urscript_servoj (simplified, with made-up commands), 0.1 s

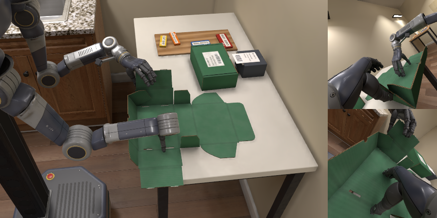R joints 9 41 -9 57 45 -95 -85, 549 -131 15, 2 3 -100, 5 100 3, 96, tips 15 -12 122, 21 106 124, 4 106 125, -13 107 122, -28 104 102. L joints 8 6 1 98 73 -66 -70, 494 69 114, 41 -55 -73, -43 58 -69, 82, tips 15 3 124, 21 -94 126, 4 -94 125, -13 -95 122, -27 -94 108. Torso joints 655. Base. Camera 456 -930 973, 9 70 -71, 99 -12 0
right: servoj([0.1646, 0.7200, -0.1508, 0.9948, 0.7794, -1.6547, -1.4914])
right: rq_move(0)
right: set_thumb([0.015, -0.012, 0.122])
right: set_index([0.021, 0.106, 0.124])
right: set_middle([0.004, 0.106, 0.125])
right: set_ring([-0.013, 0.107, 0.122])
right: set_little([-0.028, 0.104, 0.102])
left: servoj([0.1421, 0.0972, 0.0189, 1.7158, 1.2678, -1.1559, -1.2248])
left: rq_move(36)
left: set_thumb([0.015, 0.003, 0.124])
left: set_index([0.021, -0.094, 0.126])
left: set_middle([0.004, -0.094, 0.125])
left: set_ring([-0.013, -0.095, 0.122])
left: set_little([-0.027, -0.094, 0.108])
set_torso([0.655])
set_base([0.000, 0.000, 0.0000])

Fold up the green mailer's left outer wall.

right: servoj([0.1579, 0.7161, -0.1637, 0.9597, 0.7567, -1.6379, -1.4992])
right: rq_move(20)
right: set_thumb([0.012, -0.007, 0.123])
right: set_middle([0.005, 0.096, 0.128])
right: set_ring([-0.012, 0.107, 0.122])
right: set_little([-0.028, 0.103, 0.103])
left: servoj([0.1090, 0.1588, -0.0141, 1.6892, 1.2444, -1.1854, -1.1771])
left: rq_move(48)
left: set_thumb([0.015, -0.002, 0.124])
left: set_ring([-0.013, -0.094, 0.122])
left: set_little([-0.028, -0.095, 0.107])
set_torso([0.654])
